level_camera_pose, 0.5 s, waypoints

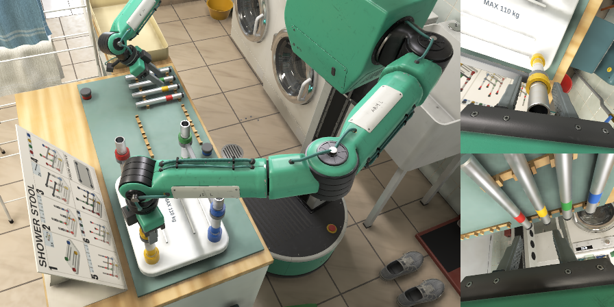R -176 970 1103, 64 75 15, -24 1 97, 50. L -124 868 449, 0 100 0, 53 0 -85, 50. Base. Camera 1906, 7 78 62, 100 -8 0
R456742526564575515476501597050 L469717362500600500553500415050 B500500500

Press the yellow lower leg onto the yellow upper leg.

R456746528565571528460500592050
